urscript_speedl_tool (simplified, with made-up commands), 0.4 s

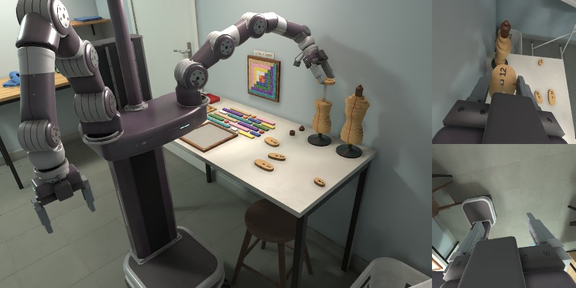R -391 508 584, 0 100 0, -74 0 -67, 94. L 448 445 1315, 40 74 -54, -81 0 -59, 56. Base. Camera 1514, -3 49 87, 100 6 0

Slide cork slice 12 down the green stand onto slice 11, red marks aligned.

right: speedl(in_tool([0.000, 0.000, 0.000, 0.00, 0.00, 0.00]), a=5)
right: rq_move(0)
left: speedl(in_tool([-0.013, 0.001, 0.014, 0.00, 0.00, 0.00]), a=5)
left: rq_move(130)
set_base([0.000, 0.000, 0.000])
